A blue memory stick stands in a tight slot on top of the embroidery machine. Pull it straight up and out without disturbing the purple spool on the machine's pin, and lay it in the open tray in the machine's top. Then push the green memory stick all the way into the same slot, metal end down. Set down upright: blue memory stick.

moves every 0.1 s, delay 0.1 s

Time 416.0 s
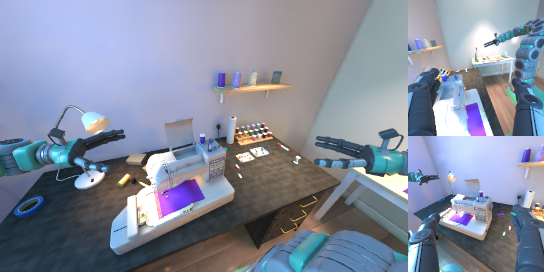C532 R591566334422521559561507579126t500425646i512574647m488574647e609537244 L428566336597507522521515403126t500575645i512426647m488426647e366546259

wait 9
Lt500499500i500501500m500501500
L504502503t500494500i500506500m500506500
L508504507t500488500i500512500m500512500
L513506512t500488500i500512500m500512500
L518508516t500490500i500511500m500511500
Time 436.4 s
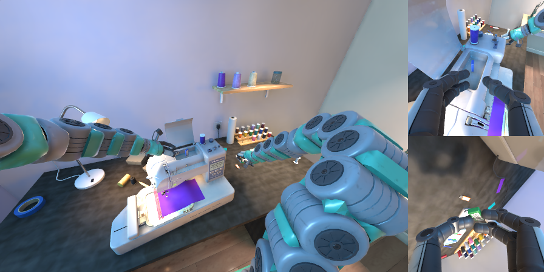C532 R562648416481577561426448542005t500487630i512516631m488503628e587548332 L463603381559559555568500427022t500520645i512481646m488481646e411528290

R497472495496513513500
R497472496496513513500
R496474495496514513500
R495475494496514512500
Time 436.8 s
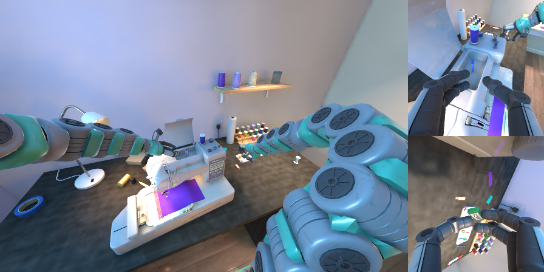C532 R561635414480576561447439559006t500487630i512516630m488503629e583539326 L463603381559559555568500427022t500520645i512481646m488481646e411528290

R495476494496513512500
R494476494496513513500
R494477494495514513500
R494479494495514512500e484484491
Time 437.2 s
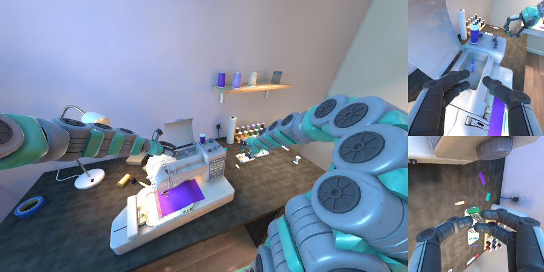C532 R559625412478576561472435571006t500487630i512516630m488503629e578532320 L463603381559559555568500427022t500520645i512481646m488481646e411528290

R493481494496513512500e485486491
R492481493496513513500
R492481493495513513500
R492482493495513512500
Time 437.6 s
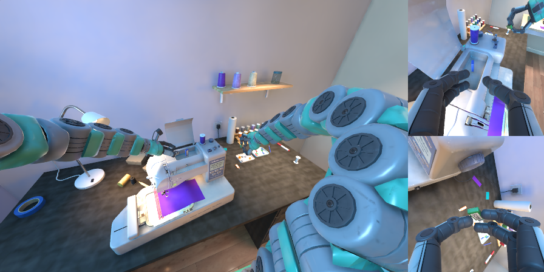C532 R556616409476576560500438578006t500487630i512516630m488503629e571525316 L463603381559559555568500427022t500520645i512481646m488481646e411528290

R490484493495514512500
R490486493495514512500
R490487492495513513500
R489488492495513513500
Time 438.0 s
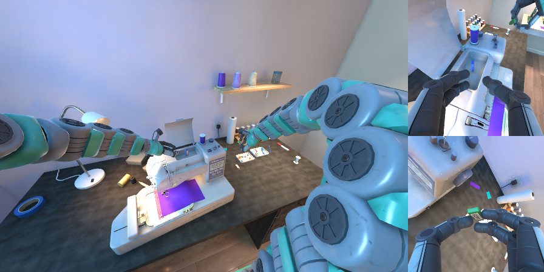C532 R552609406475576560527446580006t500487630i512516630m488503629e564521311 L463603381559559555568500427022t500520645i512481646m488481646e411528290

R488489492495513512500
R487489492495514512500
R487490492495514512500
R486491492495513512500
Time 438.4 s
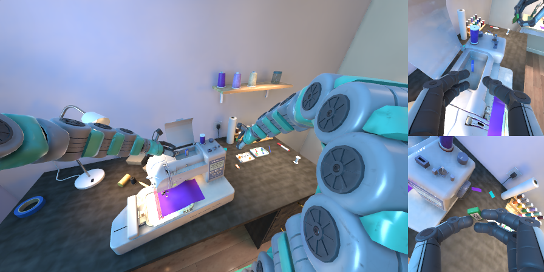C532 R546604402474576560552459575006t500487630i512516630m488503629e557518307 L463603381559559555568500427022t500520645i512481646m488481646e411528290

R485493491494513512500
R484494491494513513500
R484496492494513513500
R483496492494514512500
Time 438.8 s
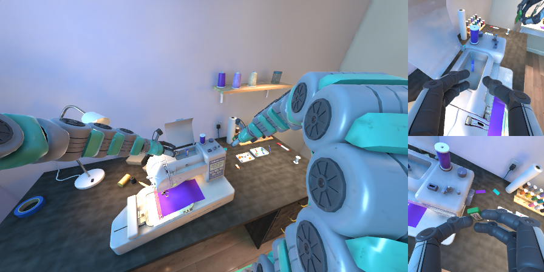C532 R540601398472576559572476565006t500487630i512516630m488503629e550516303 L463603381559559555568500427022t500520645i512481646m488481646e411528290

R482497491494514512500
R482498491494513512500
R481499491494513512500
R479501491494513512500
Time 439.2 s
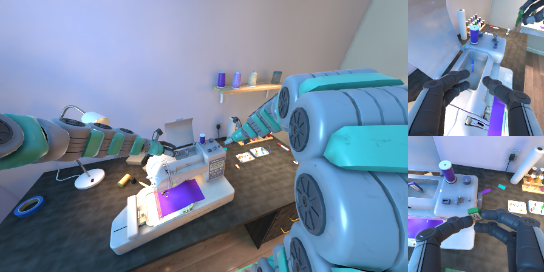C532 R532599395470575559587496549006t500487630i512516630m488503629e541515300 L463603381559559555568500427022t500520645i512481646m488481646e411528290

R476503491494513512500
R473503490494512511500e474504491
R472503490496509508500
R473504491497505505500
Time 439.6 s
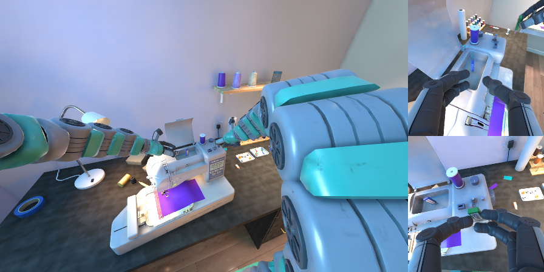C532 R522600390469575558594515531006t500487630i512516630m488503629e532517296 L463603381559559555568500427022t500520645i512481646m488481646e411528290

R476505493499502503500
R481504494
R490502496
R498501499
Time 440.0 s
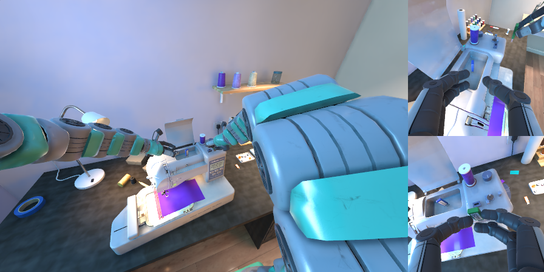C532 R512602387468575558594521526006t500487630i512516630m488503629e526518292 L463603381559559555568500427022t500520645i512481646m488481646e411528290

R500501500499500500500
hold
hold
R498502507503498502500
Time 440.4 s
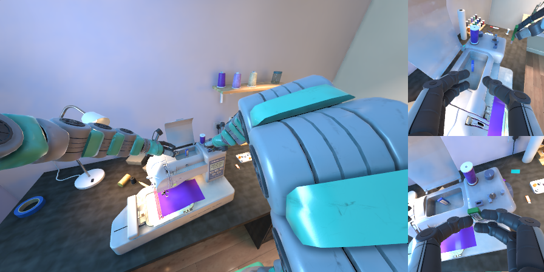C532 R511602387468575558594521525006t500487630i512516630m488503629e525518292 L463603381559559555568500427022t500520645i512481646m488481646e411528290

R496503514505496504500
R493505518507495506500t500504497e540502522
R493506520508494507500i500495498e545507525
R494507515506496506500e543509522
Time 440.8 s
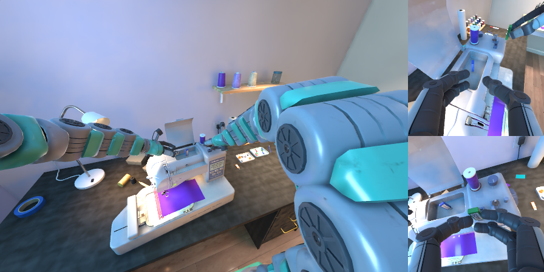C532 R509603392461569561592524532006t500487630i512516630m488503629e536518298 L463603381559559555568500427022t500520645i512481646m488481646e411528290

R497505510504498503500t500504498e535509515
R497504504t500504497i500494497
R500504502t500503498i500495498
R500502500
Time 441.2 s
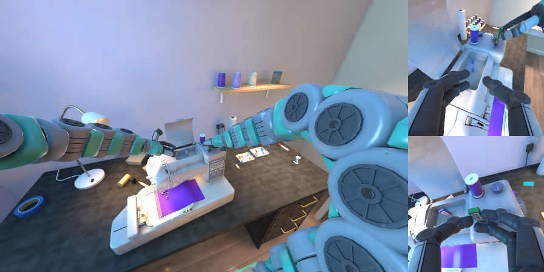C532 R507606397455563563589527537006t500487630i512516631m488504629e550522305 L463603381559559555568500427022t500520645i512481646m488481646e411528290

hold
R500500500
hold
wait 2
R500501500500502499500
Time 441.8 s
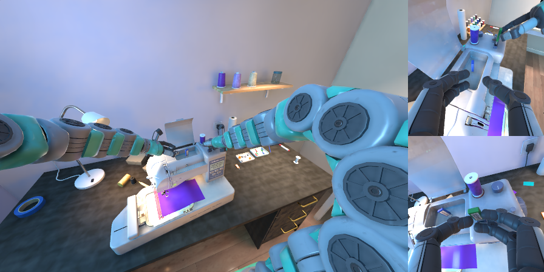C532 R507606397455563563589527537006t500487630i512516631m488504629e551522306 L463603381559559555568500427022t500520645i512481646m488481646e411528290

R499502500500503497500
hold
hold
hold
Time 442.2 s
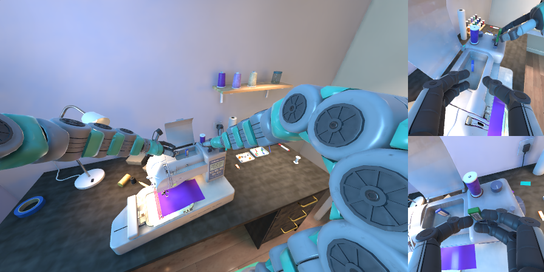C532 R507607397458564564591524535006t500487630i512516631m488504629e548522305 L463603381559559555568500427022t500520645i512481646m488481646e411528290

hold
hold
R500500500500500499500
Rt500504498i500494497
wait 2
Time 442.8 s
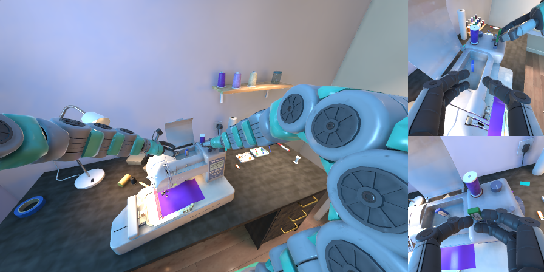C532 R507607397459565564591524535006t500487630i512516631m488504629e547522305 L463603381559559555568500427022t500520645i512481646m488481646e411528290

hold
hold
hold
R500502500
R500503500
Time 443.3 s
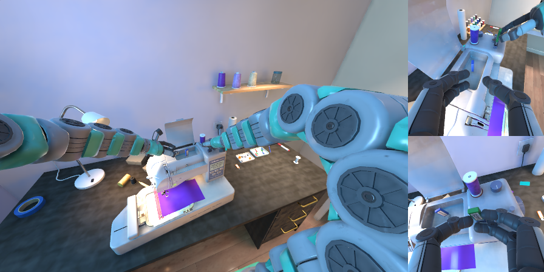C532 R507607397459565564591524535006t500487630i512516630m488504629e547522305 L463603381559559555568500427022t500520645i512481646m488481646e411528290

R500503500
R500503500
R500503500
R499503500
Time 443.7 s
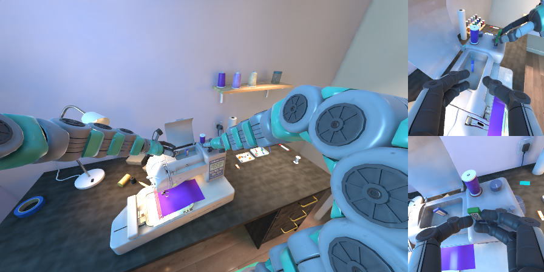C532 R507608397459565564591524535006t500487630i512516630m488504629e549522306 L463603381559559555568500427022t500520645i512481646m488481646e411528290

hold
hold
hold
R500498500
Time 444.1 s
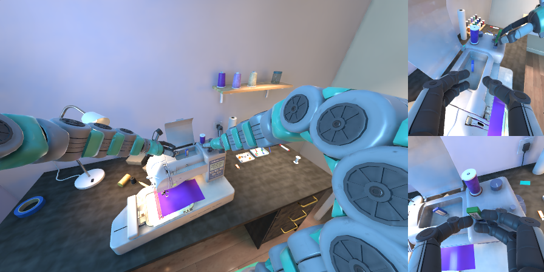C532 R507609397459565564591524535006t500487630i512516630m488504629e550523306 L463603381559559555568500427022t500520645i512481646m488481646e411528290

R500496500
hold
hold
hold
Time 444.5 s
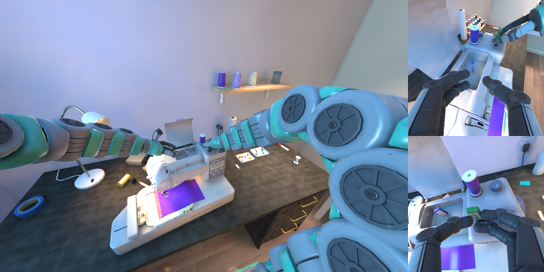C532 R507608397459565564591524535006t500487630i512516630m488504629e548522305 L463603381559559555568500427022t500520645i512481646m488481646e411528290

R502500500498494497500
R502501500496488494500
R502502500497491496500t500505497i500494498
R501502499498496499500t500506496m500499499
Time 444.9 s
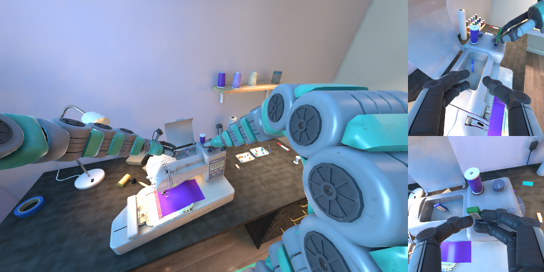C532 R507608397456569557588520543006t500487630i512516630m488504629e542521307 L463603381559559555568500427022t500520645i512481646m488481646e411528290

Rt500505497m500499500
R500501500i500494498
hold
Rm500501500
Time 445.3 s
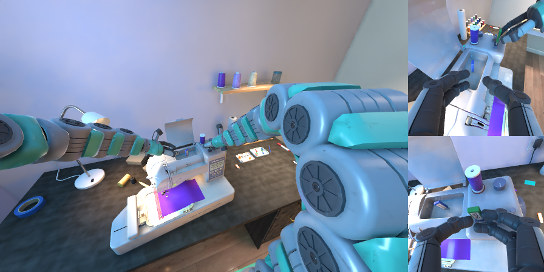C532 R507608397455570556587520544005t500487630i512516631m488503629e541520308 L463603381559559555568500427022t500520645i512481646m488481646e411528290

hold
hold
R499500500502503500500
R498500500503505499500
hold
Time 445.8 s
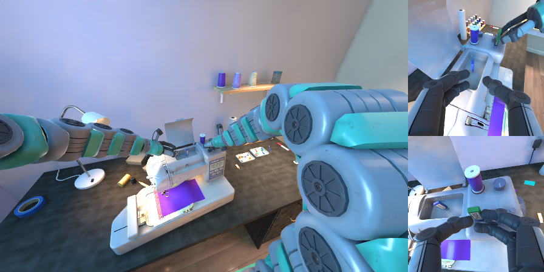C532 R507608397456569557588520543006t500487630i512516631m488504629e542521307 L463603381559559555568500427022t500520645i512481646m488481646e411528290

hold
hold
hold
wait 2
R500500500499500499500
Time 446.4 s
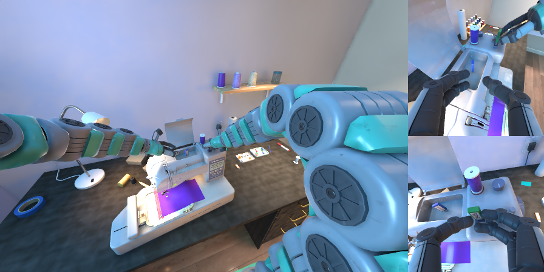C532 R507609397458569560589518541006t500487630i512516631m488504629e542521306 L463603381559559555568500427022t500520645i512481646m488481646e411528290

hold
hold
hold
hold
hold
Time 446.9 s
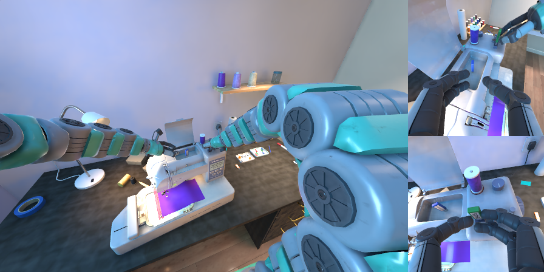C532 R507609397459570559589518541006t500487630i512516631m488504629e540521306 L463603381559559555568500427022t500520645i512481646m488481646e411528290

R500500500499500500500
hold
R500500500
hold
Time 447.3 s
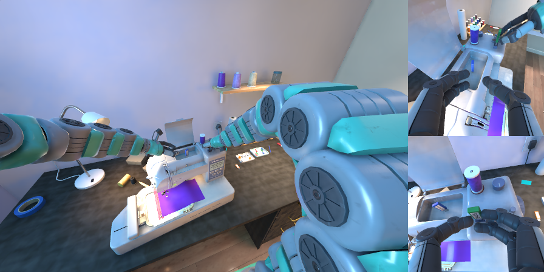C532 R507609397459570558589518541006t500487630i512516631m488504629e539520306 L463603381559559555568500427022t500520645i512481646m488481646e411528290

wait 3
R500500500500500498500
R500500500501500497500
hold
hold
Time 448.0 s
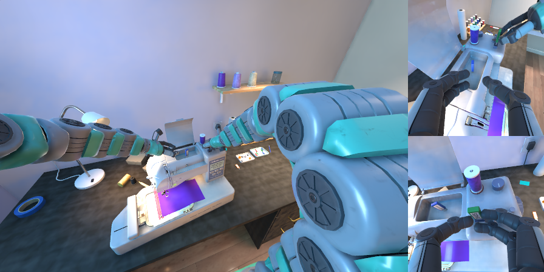C532 R507609397461571559590516541006t500487630i512516631m488504629e537520306 L463603381559559555568500427022t500520645i512481646m488481646e411528290

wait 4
R500500500500500501500
hold
hold
hold
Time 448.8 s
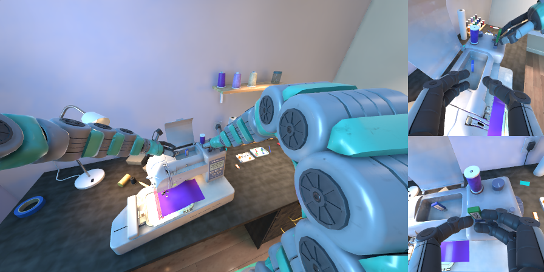C532 R507609397460570559590516541006t500487630i512516631m488504629e538520306 L463603381559559555568500427022t500520645i512481646m488481646e411528290

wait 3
R500501500
hold
R500501500
R500501500
R500501500
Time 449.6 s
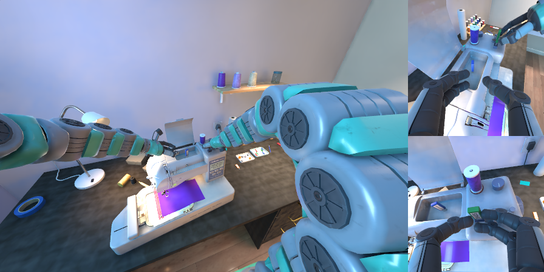C532 R507609397460570559590516541006t500487630i512516631m488504629e538520306 L463603381559559555568500427022t500520645i512481646m488481646e411528290

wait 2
R500502500
Rt500504498i500494497
R500502500
R500502500
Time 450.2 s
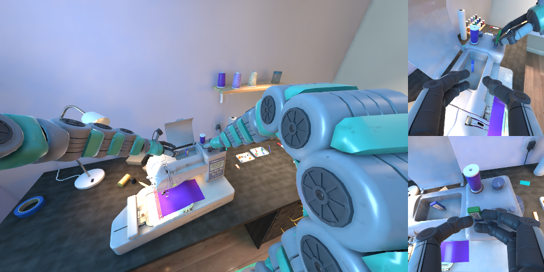C532 R507609397460570559590516541006t500487630i512516631m488504629e539521306 L463603381559559555568500427022t500520645i512481646m488481646e411528290

hold
R499501500
hold
hold
